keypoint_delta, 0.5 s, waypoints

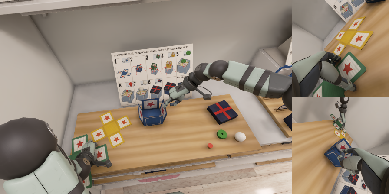R 112 584 404, 1 100 1, -99 1 -12, 0, tips 28 65 80, 24 92 102, 4 34 54, -8 31 50. L -259 684 206, -1 100 3, 32 3 -95, 81, tips 13 8 104, 18 -85 105, 3 -87 105, -10 -86 102. Base. Camera 715, -4 79 61, 100 5 0

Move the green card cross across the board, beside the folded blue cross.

R499500500i499500500m500499500r500500500 L500502498490501530509501474t500490501i500508500m500515500r500517500
